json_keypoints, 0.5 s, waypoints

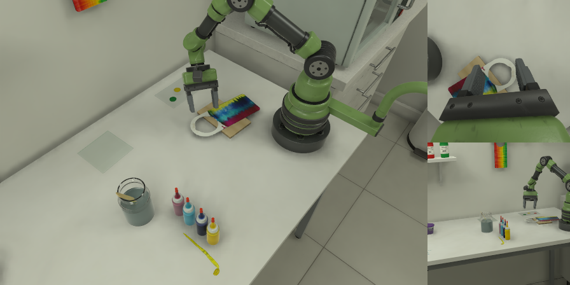R 202 -229 115, 32 47 -82, 82 -57 0, 60. Camera 704 260 775, -48 -43 -76, -67 75 0
{"arm": {"points": [163.2, -285.3, 213.4, 168.9, -205.8, 115.1, 235.0, -251.3, 114.9]}}

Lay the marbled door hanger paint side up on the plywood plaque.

{"done": true}
